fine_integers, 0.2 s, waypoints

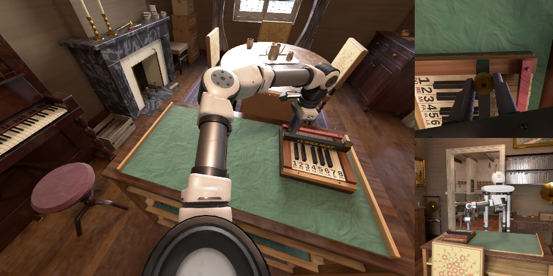R 706 -370 131, 0 0 -100, 99 -12 0, 26. Base. Head -1 47. Camera 249 -1 574, 68 -1 -74, -2 -100 0
70570,-37037,13116,-23435,-20844,-9,2629,0,0,0,-176,8287

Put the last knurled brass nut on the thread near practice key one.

70460,-37036,12916,-23466,-20891,-109,0,22,0,-1,-154,8265
